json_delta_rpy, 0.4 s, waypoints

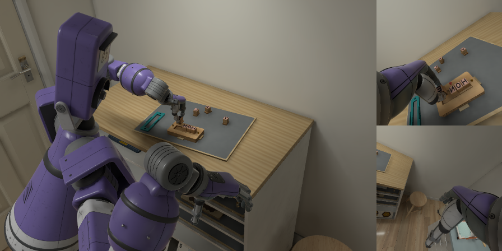R 291 -451 329, 0 0 -100, 100 0 0, 96, tips 15 -12 123, 21 106 124, 4 106 125, -13 107 122. L 477 236 82, 0 0 -100, -82 -57 0, 7, tips 16 -31 124, 16 -60 125, 7 -45 63, -10 -43 55. Base. Camera 52 -919 961, 30 74 -60, 90 -42 -7

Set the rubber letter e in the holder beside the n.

{"right": {"position": {"x": 0.1, "y": -0.1, "z": -0.4}, "rotation": {"roll": 0.0, "pitch": 0.1, "yaw": 0.0}}, "left": {"position": {"x": 0.1, "y": -0.3, "z": -5.3}, "rotation": {"roll": 0.0, "pitch": 0.0, "yaw": 0.5}, "grip": 0.00, "thumb": {"thumb_x": 2.4, "thumb_y": -16.9, "thumb_z": -5.1}, "index": {"index_x": 2.5, "index_y": 16.2, "index_z": -5.8}, "middle": {"middle_x": 0.0, "middle_y": 0.0, "middle_z": -0.1}, "ring": {"ring_x": 0.0, "ring_y": 0.8, "ring_z": 0.6}}}
